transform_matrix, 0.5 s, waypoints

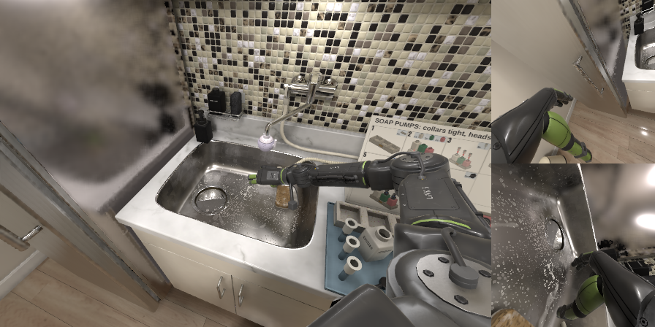R 564 -371 799, 54 -20 -82, 54 83 16, 84, tips 15 -3 124, 24 96 125, 7 96 126, -10 40 66, -22 39 60. L 364 421 1269, 0 0 -100, -100 0 0, 96, tips 15 12 123, 21 -106 124, 4 -106 125, -13 -107 122, -28 -104 102. Base. Head -28 41. Camera 96 -39 1406, 66 -35 -66, -47 -88 0
right matrix: -0.645 0.540 0.541 0.564 0.527 0.826 -0.197 -0.371 -0.554 0.158 -0.818 0.799; gripper: 0.084; thumb: 0.015 -0.003 0.124; index: 0.024 0.096 0.125; middle: 0.007 0.096 0.126; ring: -0.010 0.040 0.066; little: -0.022 0.039 0.060
left matrix: 0.000 -1.000 -0.002 0.364 -1.000 0.000 -0.001 0.421 0.001 0.002 -1.000 1.269; gripper: 0.096; thumb: 0.015 0.012 0.123; index: 0.021 -0.106 0.124; middle: 0.004 -0.106 0.125; ring: -0.013 -0.107 0.122; little: -0.028 -0.104 0.102
base: 0.000 0.000 0.000
head: -0.489 0.717

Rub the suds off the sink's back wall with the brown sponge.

right matrix: -0.565 0.742 0.361 0.534 0.619 0.670 -0.409 -0.446 -0.546 -0.008 -0.838 0.773; index: 0.024 0.097 0.125; middle: 0.006 0.096 0.125; ring: -0.010 0.041 0.065; little: -0.021 0.039 0.059
left matrix: 0.000 -1.000 0.000 0.363 -1.000 0.000 -0.001 0.421 0.001 0.000 -1.000 1.269
